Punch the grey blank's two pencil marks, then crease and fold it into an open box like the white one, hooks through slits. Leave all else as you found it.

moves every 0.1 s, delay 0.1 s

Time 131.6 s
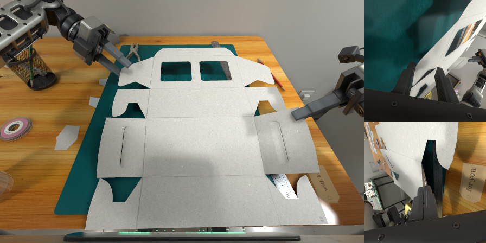C555 R559564299422561489558578523000e630526238 L462568343573561471562422492034e399541291 E500554

L502486498
L502488498500500501488
L502490499500500501500
L503490499500500501488
L505490499500500501500
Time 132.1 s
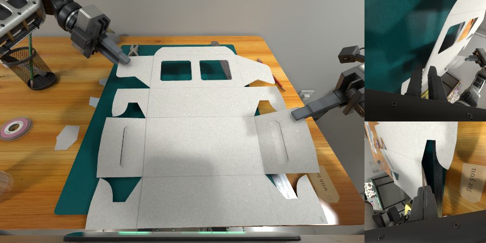C555 R559564299422561489558578523000e630526238 L463561342572562471563423492003e399538291 E500554

L502492500
L502495500
hold
hold
hold
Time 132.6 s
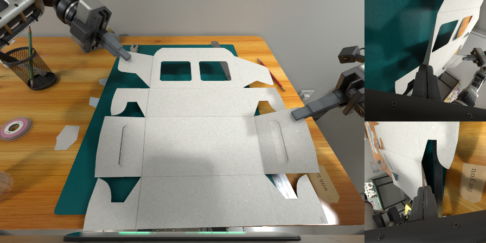C555 R559564299422561490558578523000e630526238 L465558342572563471564423492000e399537292 E500554

R500506501493500499500 L500497491515500501500
R500512502487500499500 L500495482531500501500
R499514502484500499500 L500495475537500501500
R500514502485500499500 L500498474536501500500
R500510501489500499500 L499498475535505496500
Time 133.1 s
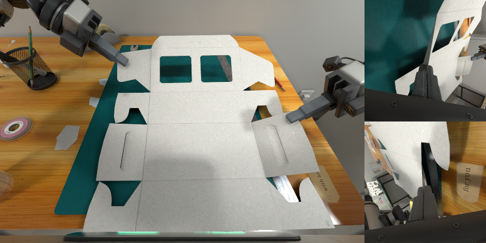C555 R559570300422558476559581506000e629524247 L465557332571570505565437457000e383537274 E500554

R500506500494500499500 L497498478534509492500
R500503500497500500500 L495498483532513491500
L495499486531516491500
R500500500 L495499488531518493500e491495473
L496499489531519495500
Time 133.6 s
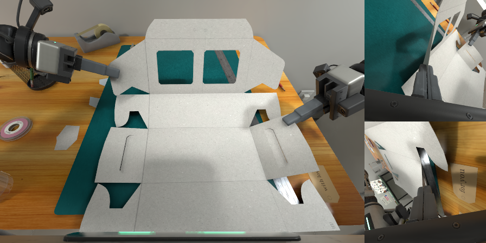C555 R559571300422557473559581501000e629524250 L463556323585547523541469414000e373537253 E500554

L496500492531521498500
L497501495531522500500
L498502497530522502500
L499502498530522504500
L500501498530522507500
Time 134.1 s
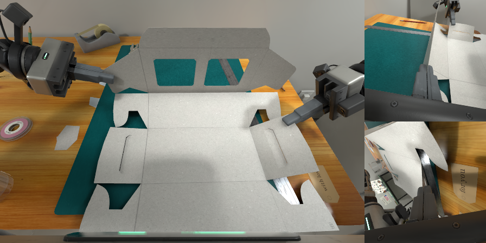C555 R559571300423557473559581501000e628524250 L461556321593536511502523403000e374541253 E500554

L501500497529520509500
L501500496530517510500
L502502494532515511500
L502506492533511510500
L502509491534507509500
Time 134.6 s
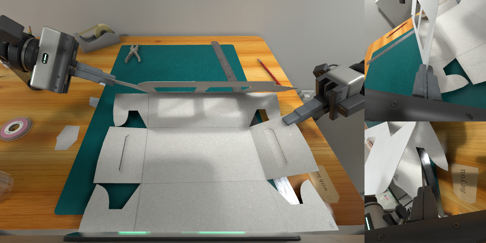C555 R559571300422557473559581501000e628524250 L462558318587549508467569435000e375542254 E500554

L501511490535505509500
L501511490533504509500
L501506494520503506500
L500501499504500502500
L498497504486496495500
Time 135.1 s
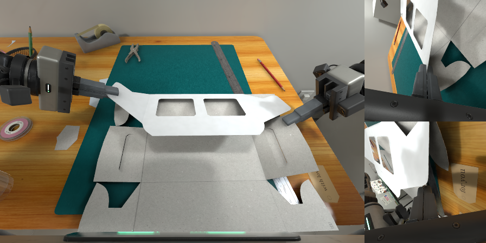C555 R559571300422557473559581501000e628524249 L463561314582552524455585472000e372536245 E500554

L496493508472493488500
L496492510466491486500e505510514
L496492509464490487500e504506512
L497493508465488489500
L498495508466486491500
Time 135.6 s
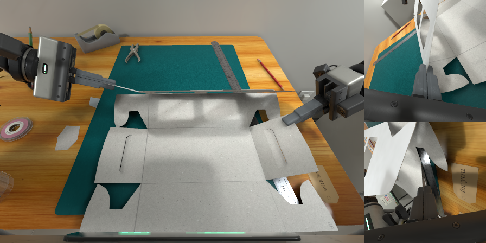C555 R559572300422557473559581501000e628524249 L462558318591541509482559421000e374541252 E500554

R498500500 L497501508467483492500
R496500500 L495507508467480493500
R495500500 L494510508468478495500
R495500500 L495510508469477497500
R495500500 L497510508469477500500
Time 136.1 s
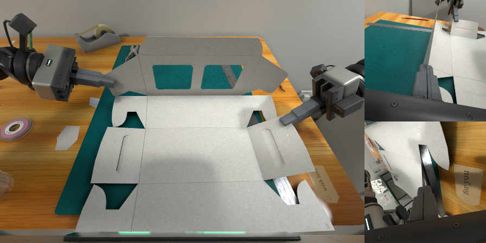C555 R557572300423557473559581501000e628524251 L459561323590538519520501402000e373539250 E500554

R495500500 L498509507470480501522
L498505504481487501500
R499499500
hold
L500500500500500500520
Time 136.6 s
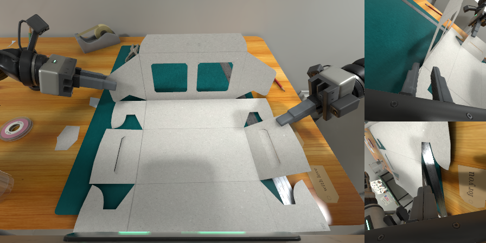C555 R555572300423557473559581501000e628524251 L459564325585546525539475412022e373538250 E500554

L499499500
L497497499
L489493496
R500500500500500500522 L483489494
L488492496
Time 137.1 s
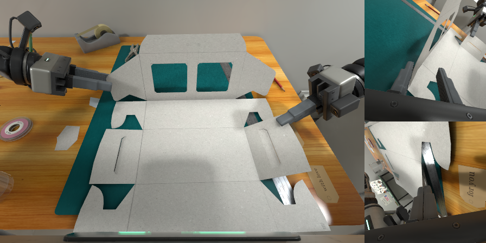C555 R555571300423557473559581501013e628524251 L454561323585546525540475412042e372535247 E500554

L496497499
hold
R500500500500501500520
R501499501
R503497501500500500500
